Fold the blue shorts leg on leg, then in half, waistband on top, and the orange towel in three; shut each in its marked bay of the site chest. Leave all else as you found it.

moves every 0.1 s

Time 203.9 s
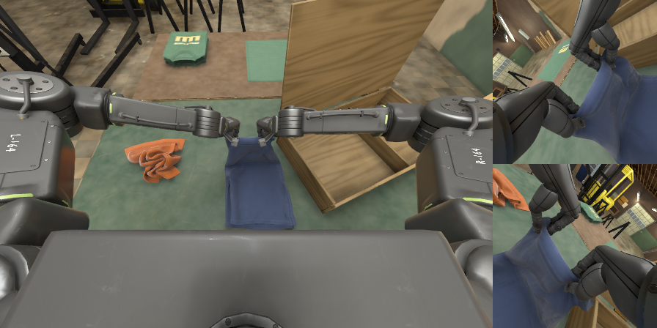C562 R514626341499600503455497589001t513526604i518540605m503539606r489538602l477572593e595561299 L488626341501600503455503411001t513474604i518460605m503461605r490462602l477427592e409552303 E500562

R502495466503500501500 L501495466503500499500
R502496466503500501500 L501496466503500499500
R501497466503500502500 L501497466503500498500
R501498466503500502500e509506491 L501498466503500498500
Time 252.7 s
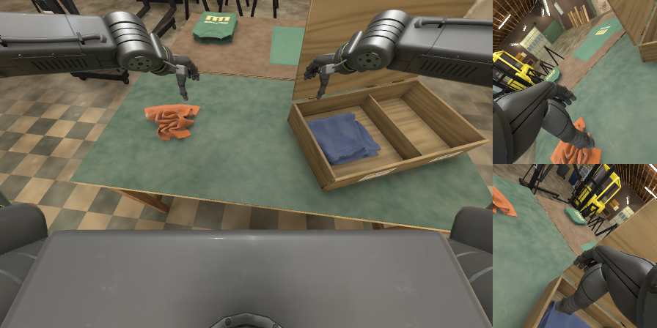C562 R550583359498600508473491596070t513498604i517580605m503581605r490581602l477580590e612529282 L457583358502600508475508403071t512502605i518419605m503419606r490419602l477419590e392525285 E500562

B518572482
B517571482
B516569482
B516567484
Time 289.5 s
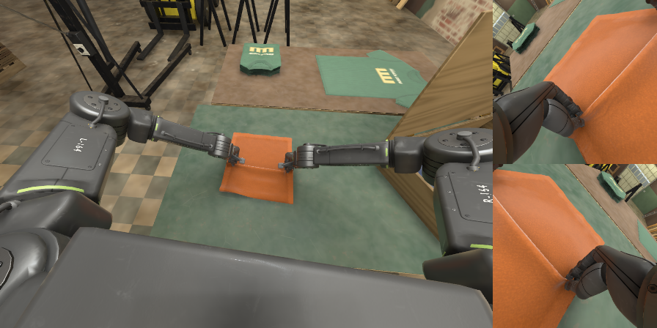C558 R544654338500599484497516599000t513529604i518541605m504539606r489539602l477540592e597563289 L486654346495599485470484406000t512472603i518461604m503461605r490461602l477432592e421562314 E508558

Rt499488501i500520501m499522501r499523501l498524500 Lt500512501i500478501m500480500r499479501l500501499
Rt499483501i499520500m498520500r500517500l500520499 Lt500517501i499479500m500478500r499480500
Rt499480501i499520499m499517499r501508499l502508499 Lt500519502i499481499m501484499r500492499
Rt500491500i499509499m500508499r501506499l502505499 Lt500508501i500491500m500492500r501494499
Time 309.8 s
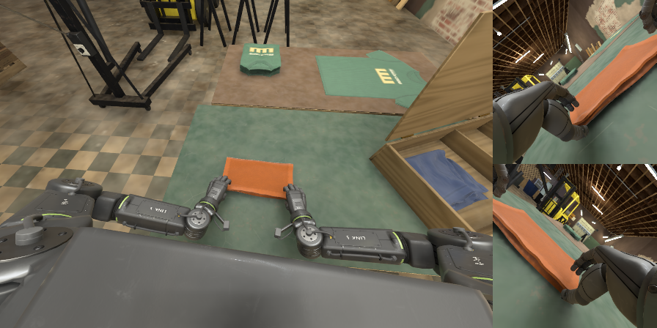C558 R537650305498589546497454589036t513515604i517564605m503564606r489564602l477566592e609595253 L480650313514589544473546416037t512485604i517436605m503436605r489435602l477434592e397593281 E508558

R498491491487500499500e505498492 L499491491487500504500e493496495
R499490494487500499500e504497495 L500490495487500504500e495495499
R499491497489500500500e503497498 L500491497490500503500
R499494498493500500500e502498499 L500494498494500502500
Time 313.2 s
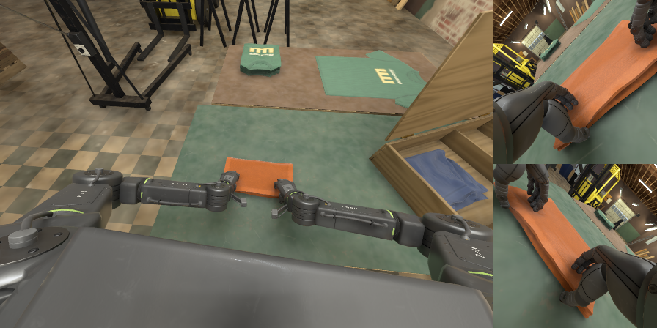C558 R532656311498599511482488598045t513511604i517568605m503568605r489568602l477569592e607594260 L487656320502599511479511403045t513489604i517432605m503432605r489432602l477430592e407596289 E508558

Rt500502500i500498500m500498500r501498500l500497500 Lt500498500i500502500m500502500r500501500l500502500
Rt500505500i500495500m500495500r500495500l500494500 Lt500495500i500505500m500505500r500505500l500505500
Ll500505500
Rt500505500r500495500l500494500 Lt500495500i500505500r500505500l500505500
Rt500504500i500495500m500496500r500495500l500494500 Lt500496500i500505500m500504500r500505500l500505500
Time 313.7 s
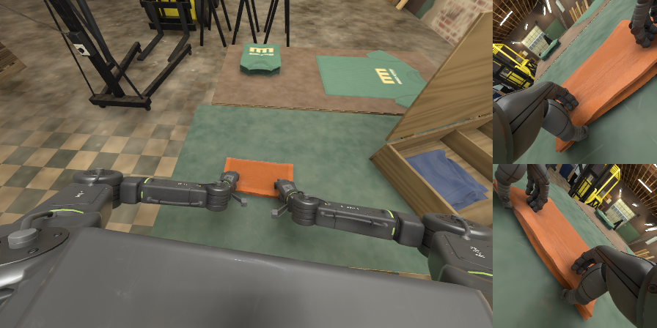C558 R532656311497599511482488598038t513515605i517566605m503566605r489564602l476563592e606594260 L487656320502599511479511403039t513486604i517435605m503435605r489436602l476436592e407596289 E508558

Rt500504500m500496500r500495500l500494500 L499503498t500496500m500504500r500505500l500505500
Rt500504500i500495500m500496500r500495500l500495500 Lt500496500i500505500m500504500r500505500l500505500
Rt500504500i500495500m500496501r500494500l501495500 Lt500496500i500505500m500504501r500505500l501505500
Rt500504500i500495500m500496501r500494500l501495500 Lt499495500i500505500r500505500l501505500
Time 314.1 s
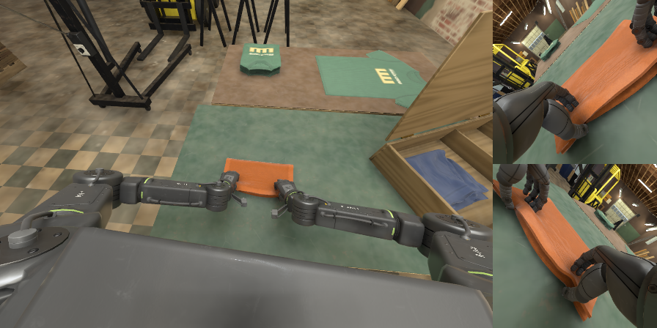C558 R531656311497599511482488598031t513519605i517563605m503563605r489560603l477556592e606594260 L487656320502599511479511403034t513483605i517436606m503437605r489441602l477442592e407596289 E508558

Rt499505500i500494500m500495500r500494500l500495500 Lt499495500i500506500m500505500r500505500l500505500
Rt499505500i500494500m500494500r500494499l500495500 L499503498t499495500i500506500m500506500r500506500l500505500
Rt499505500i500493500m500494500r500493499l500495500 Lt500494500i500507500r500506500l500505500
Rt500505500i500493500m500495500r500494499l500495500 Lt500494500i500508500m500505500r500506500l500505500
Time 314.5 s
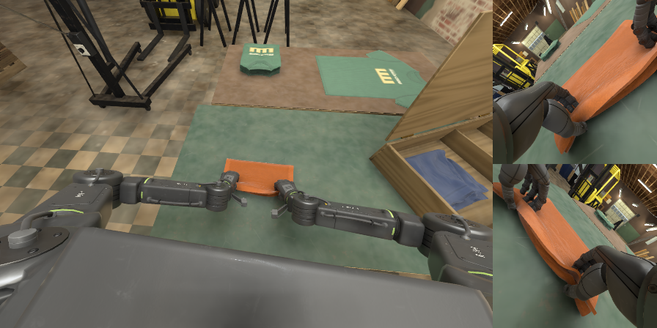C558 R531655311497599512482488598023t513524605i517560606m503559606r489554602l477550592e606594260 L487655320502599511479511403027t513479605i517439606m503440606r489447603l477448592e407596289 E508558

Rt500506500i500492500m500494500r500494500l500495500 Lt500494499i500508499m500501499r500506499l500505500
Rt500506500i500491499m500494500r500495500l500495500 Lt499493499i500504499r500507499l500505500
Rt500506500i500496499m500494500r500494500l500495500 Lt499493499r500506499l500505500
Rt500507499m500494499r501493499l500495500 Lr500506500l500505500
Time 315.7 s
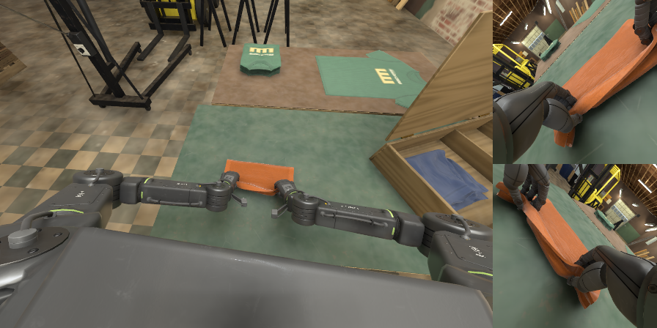C558 R531655311497599512482488598004t513538604i517555605m503554605r489549603l476549592e607594260 L487655320503599511479511403008t513464602i518443605m504444604r490450602l477447592e407596289 E508558

Rr501492497 Lr501505498
Lt507464474i499529488l500501500
hold
Lt507464473
Lm500512496l500501500
R502504498499501499500
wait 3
R502501499e500496504 L498500500
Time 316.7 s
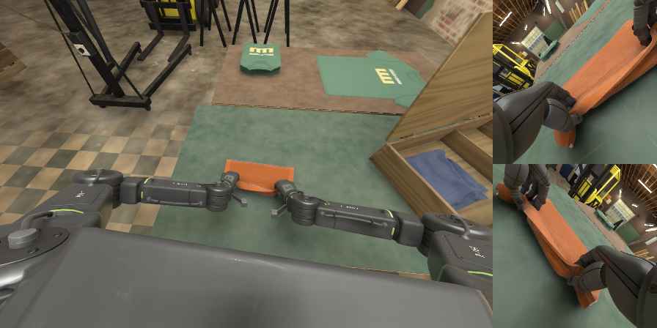C558 R531655311498599512482488598004t513538604i517555606m503554605r489548602l476549592e606594260 L488655320503599511479511403008t512464602i517443606m503444604r490450601l477449592e407596289 E508558

R502497500e501495505 L498497501
R502492502498501500500e502493505 L498492502498499501500
R502488503 L498487503i500529487m501512495
R502484504498500499500r501495498 L499484504
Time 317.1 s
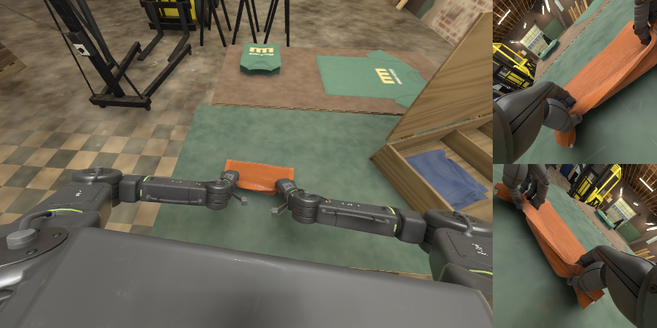C558 R531653311498599510483490598004t513538604i517555605m503553605r489546602l476549592e607592262 L487653320502600509479510403008t512464602i517444606m502445604r490451601l477449592e407595290 E508558

R501483504498500499500l501499500 L499483504498500500500
R502483505498500499500r500497499 L500482505
R502483506498500500500r500496498 L500483506498500501500
R502483508498500499500r500497498 L500483507498499501500
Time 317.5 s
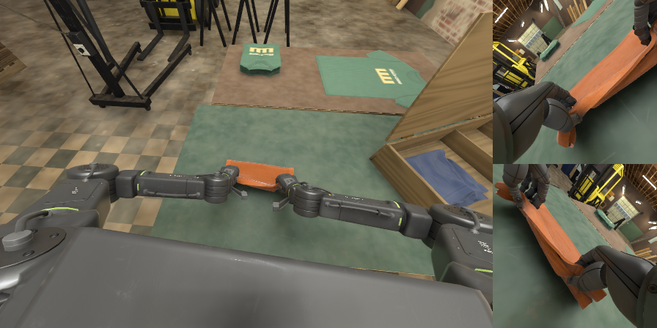C558 R532648313498600508482492598004t513538604i517555605m503553605r489546602l477548592e608590263 L487648322502600507479508403008t512464602i517444606m503445604r490451601l477449592e406593291 E508558

R502484508498501499500r501498499 L500484508
R501486507r501497499 L500486508499499500500
R501489505r501495498 L499489506499500500500
R501493502499500500500
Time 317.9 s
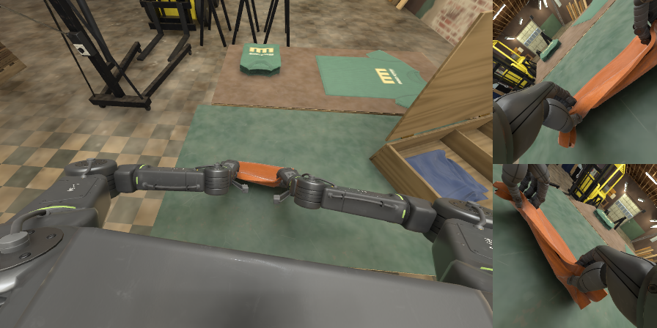C558 R532643316499600506483494598003t513538604i517555605m503553605r490545601l477548592e608587265 L488643324502600505479506402008t512464602i517444606m503445604r490451601l477449592e407591293 E508558

Rr500497499 L499496501
hold
Rr500498499
Rr500499499
R501499500 L499499500
R501495503r501497499 L500495503
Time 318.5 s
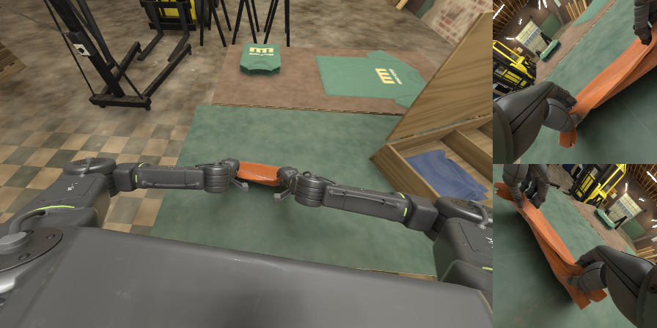C558 R532642316499600505482495598003t513538604i517555605m503553605r489545601l477548592e608587266 L488642325502600505479505402008t512464602i517444606m503445604r490451601l477449592e406590293 E508558

R502490507r501496498 L500490508
R503484513 L501483513499499501500e502490510
R503478517499500499500 L501478517e503486513
R503474519 L502474519e503484514
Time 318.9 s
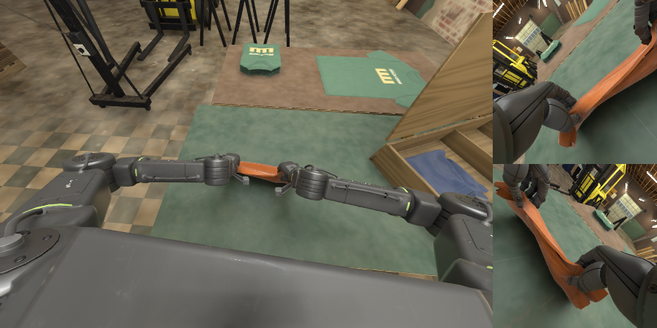C558 R533637320499600505482495598003t513538604i517555605m503553605r490544601l477548592e608584268 L488637328501600504479505402008t512464602i517444606m503445604r490451601l477449592e407587296 E508558

R503473519 L502472520499500500500e503480515
R504472519 L502471519e504475517
R504471518 L502471519500500500500e504471518
R504470518 L501471518501500500500e502470516
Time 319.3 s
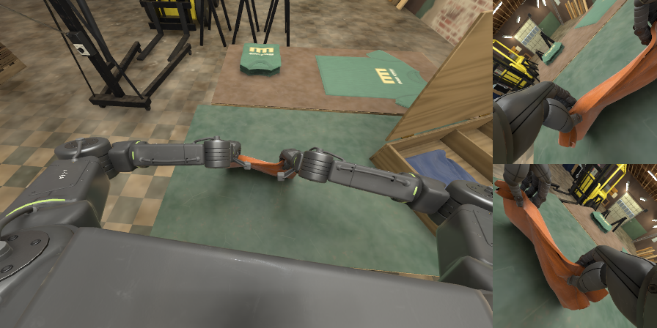C558 R534628327499600504482496598003t513538604i517555605m503553605r490544601l477548592e608579272 L489628335501600504479504402008t512464602i517444606m503445604r490451601l477449592e408580301 E508558

R503470518501501500500 L501470519e503469515
R503471518 L501470518502499500500e503469514
R503470517502500500500 L502469517e503468513
R503469514502500500500 L501469514502500500500e503467511
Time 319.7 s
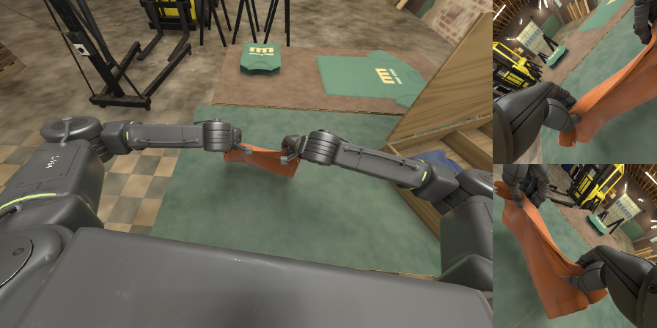C558 R535618333499600505483495598003t513538604i517555605m503553605r490544601l477548592e608574275 L490618342501600505479505402008t512464602i517444606m503445604r490451601l477449592e409569306 E508558

R503468511502500500500 L501468512502500500500e501467509
R502468508502500500500e501482506 L500467509502500499500e500467508
R501467507503500500500e502477507 L500467507502499499500e500468505
R501466505503500500500e503472506 L499466505503499499500e500468505
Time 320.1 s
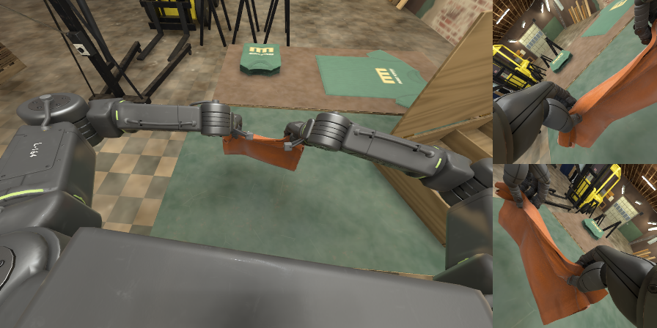C558 R535607337498600508482492598003t513538604i517555605m503553605r490544601l477548592e609568277 L491607345502600507479508403008t512464602i517444606m503445604r490451601l477449592e409558309 E508558

R502466504503501501500e504468505 L499465504503500500500e501467503
R502465503503501501500e503468504 L499465503503500500500e499466500
R501465502e502468504 L500465502503500500500e502465500
R501465500502500500500e502468502 L499465500e501465498
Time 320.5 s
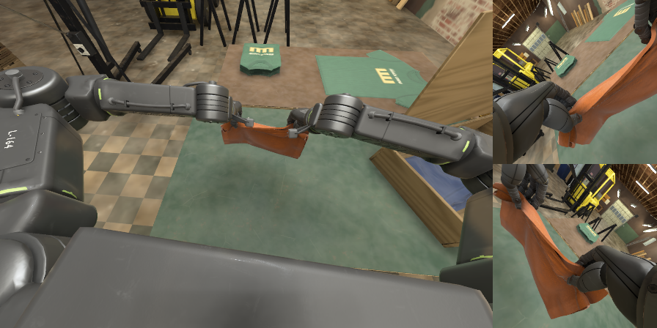C558 R535596338498599511483488598003t513538604i517555605m503553605r490544601l477548592e610558279 L491596347502599511479511403007t512464602i517444606m503445604r490451601l477449592e409546309 E508558

R501465499503500500500e502467500 L499464499502500499500e500466496
R501465498503500500500e502468499 L499465499502500499500e499466494
R500466498e501473499 L499466499503499499500e501468494
R500471498502500500500e500479499 L499471499e501472494
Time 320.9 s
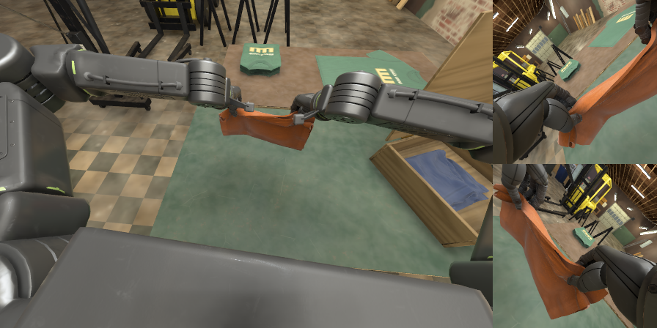C558 R535584339497599514482486597003t513538604i517555605m503553605r490544601l477548592e610547278 L491584347503599514479514403007t512464602i517444606m503445604r490451601l477449592e409534308 E508558

R501477499e500483498 L499477499e501479495
R501486499e500489499 L499486499501500500500e501486496
Le501494498
hold
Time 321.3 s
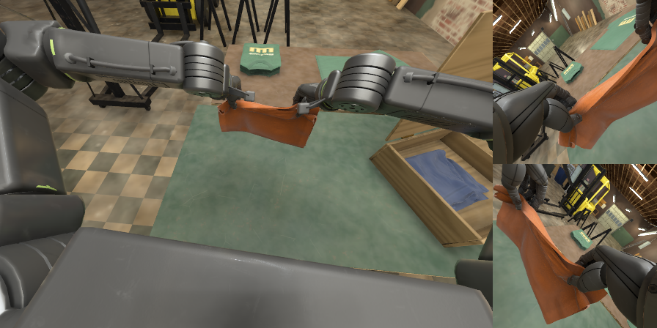C558 R535578339497599515482484597003t513538604i517555605m503553605r490544601l477548592e610542278 L491578347504599515479515403007t512464602i517443606m503445604r490451601l477449592e409529306 E508558

hold
hold
hold
hold
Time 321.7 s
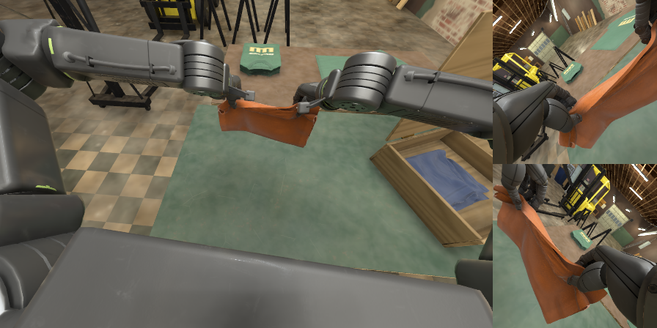C558 R535578339497599515482484597003t513538604i517555605m503553605r490544601l477548592e610542278 L491578347504599515479515403007t512464602i517443606m503445604r490451601l477449592e409528306 E508558

hold
B500499500
B500495499
B501488497
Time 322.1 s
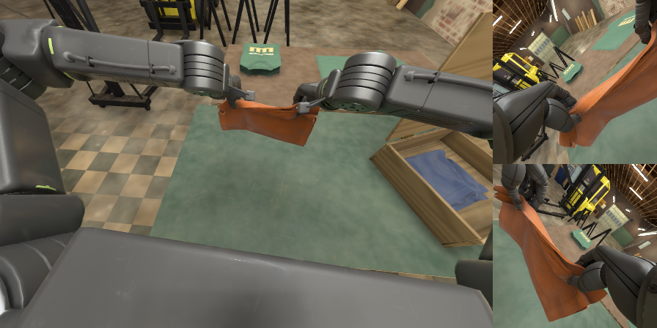C558 R536578339497599515482484597003t513538604i517555605m503553605r490544601l477548592e611542278 L491578347504599515479515403007t512464602i517443606m503445604r490451601l477449592e410528306 E508558

B502481495
B503475494
B503469493
B503463491
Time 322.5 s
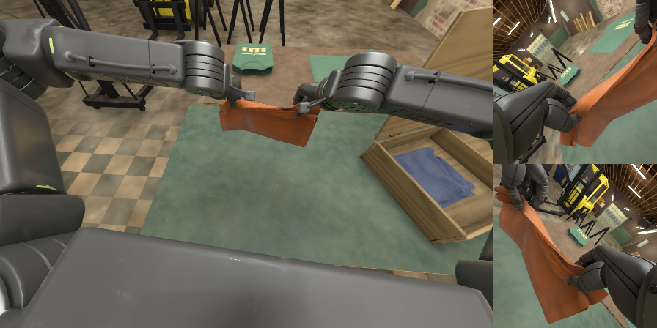C558 R536578339497599515482484597003t513538604i517555605m503553605r490545601l477548592e611542278 L491578347504599515479515403007t512464602i517443606m503445604r490451601l477449592e410528306 E508558

B503457490
B504452489
Lt507464473 B505447488
B505442486
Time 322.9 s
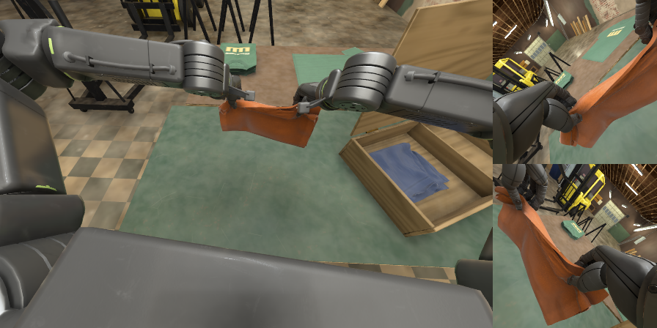C558 R536578339497599515482484597003t513538604i517555605m503553606r490545601l477548592e611542278 L491578347504599515479515403007t512464602i517443606m503445604r490451601l477449592e410528306 E508558

B505438485
B505436485
B505433484
Lt507464473 B505431483
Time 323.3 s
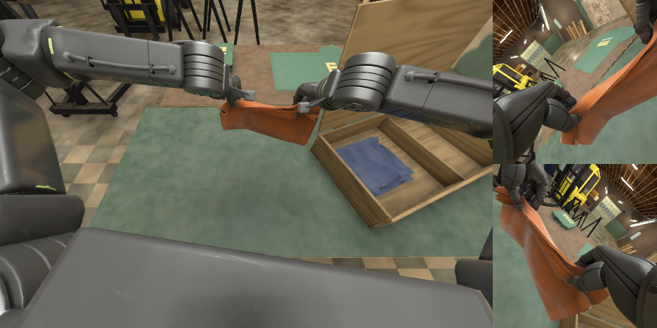C558 R535578339497599515482484597003t513538604i517555605m503553606r490545601l477548592e611542278 L491578347504599515479515403007t513464602i517443606m503445604r490451601l477449592e410528306 E508558

B505429483
B506428483
B506428483
B506429483
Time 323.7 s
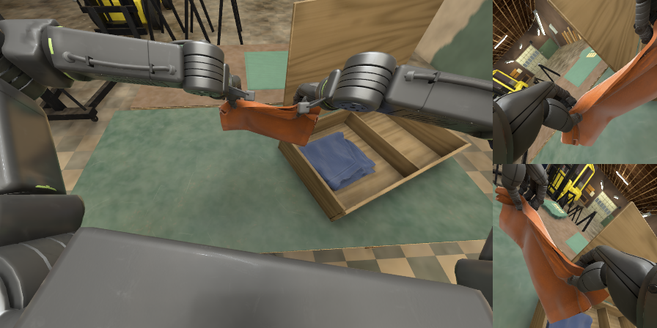C558 R535578339497599515482484597003t513538603i517555605m503553606r490545601l477548592e610542278 L491578347503599515479515403007t513463602i517443606m503445604r490451601l477449592e409528306 E508558

B506430483
B506431484
B505433485
B505436485
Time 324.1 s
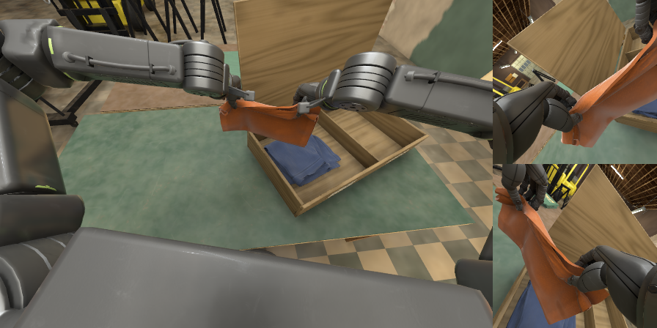C558 R535578339497599515482484597003t513538603i517555605m503553606r490545601l477548592e610542278 L491578347503599515479515403007t513463602i517443606m503445604r490452601l477449592e409528306 E508558

B505440485
B505444486
B504448488
B504453489
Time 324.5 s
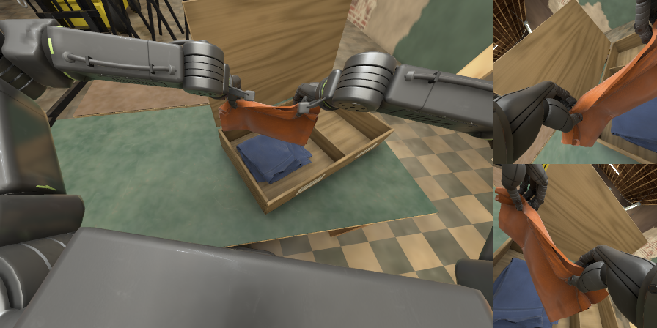C558 R535578339497599515482484597003t513538603i517555605m503553606r490545601l477548592e610542278 L491578347503599515479515403007t514463602i517443606m503445604r490452601l477449592e409528306 E508558

B503458490
B503464492
L497499499 B502470493
B502477494
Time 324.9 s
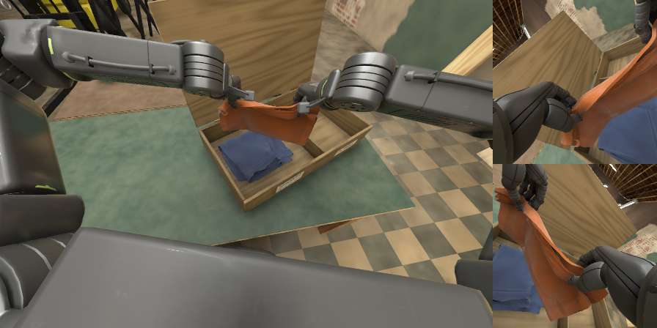C558 R535578339497599515482484597003t512538603i517555605m503553606r490545601l477548592e610542278 L491578347503599515479515403007t514463602i517443606m503445604r490452601l477449592e408528306 E508558

B502483496
B501490498
B501495499
B505495497
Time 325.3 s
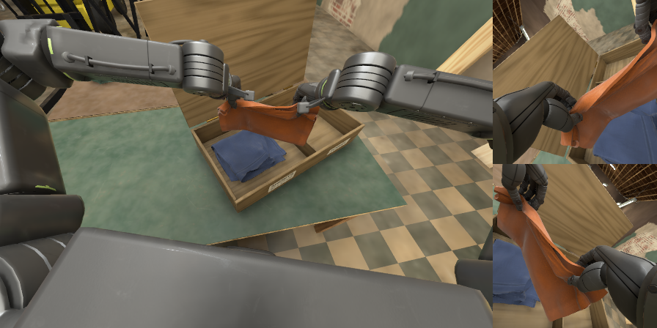C558 R535578339497599515482484597003t512538603i517555605m503553606r490545601l477548592e610542278 L491578347503599515479515403007t514463602i517443606m503445604r490452601l477449592e409528306 E508558

B513488494
B523480490
B531472486
B538466483
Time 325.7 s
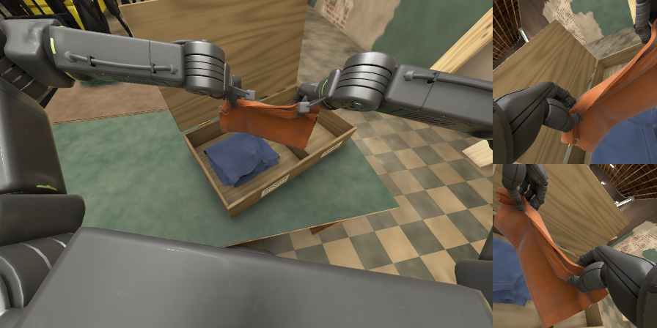C558 R536578339497599516482484597003t512538603i517555605m503553606r490545601l477548592e612542279 L492578348504599515479516403007t514463602i517443606m503445604r490452601l477449592e412529307 E508558

B543460481
B547457479
B549455478
B549455477
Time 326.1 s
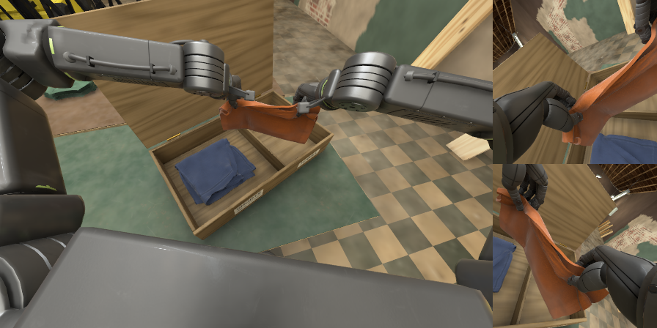C558 R535578339497599515482484597003t512538603i517555605m503553606r490545601l477548592e611542278 L491578347504599515479515403007t514463602i517443606m503445604r490453600l477449592e410528306 E508558

B547456478
B544459479
B540463482
B534469485
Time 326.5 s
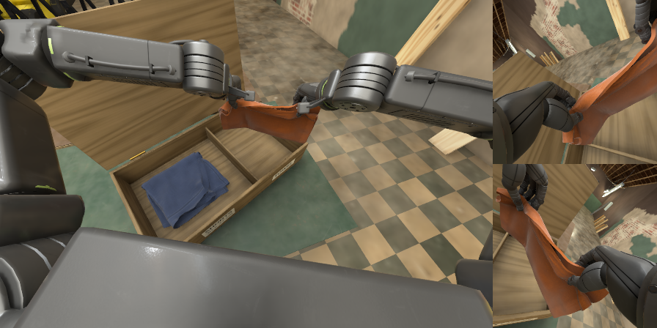C558 R535578338497599515482484597003t512538603i517555605m503553606r490545601l477548592e610542277 L491578347503599515479515403007t515463602i517443606m503445604r490453600l477449592e409528305 E508558

B527476488
Lr500502500 B518484491
Rm501485493 B509492496
hold
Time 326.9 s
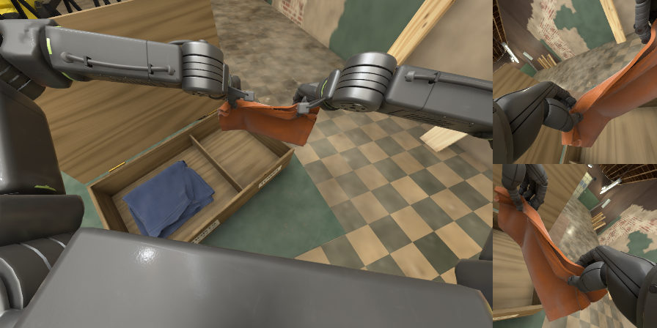C558 R535578338497599515482484597003t512538603i517555605m503553606r490545601l477548592e609542277 L490578347503599515479515403007t515463602i517443606m503446604r490453601l477449592e408528304 E508558

Lr500503499
hold
hold
Lr500503499
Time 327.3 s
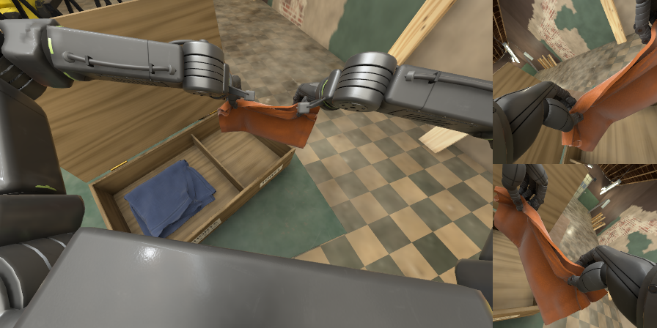C558 R535578339497599516482484597003t512538603i517555605m504553606r490545601l477548592e611542278 L491578347504599515479516403006t515463602i517443606m502446604r490454601l477449592e410528306 E508558

hold
hold
Lr500501500
hold
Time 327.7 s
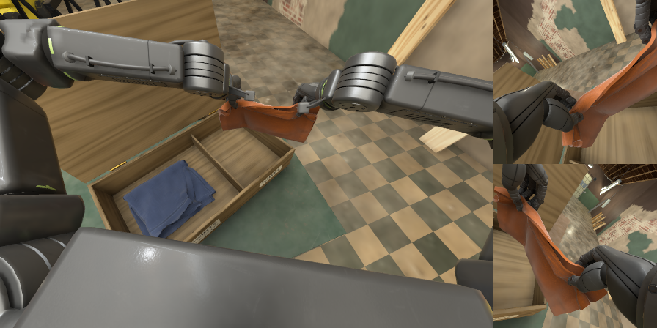C558 R535578339497599515482484597003t512538603i517555605m504553606r490545601l477548592e610542278 L491578347504599515479515403006t515463602i517443606m502446604r490455601l477449592e409528306 E508558

Lr501500500
hold
hold
R500499499 L500499499r500501499
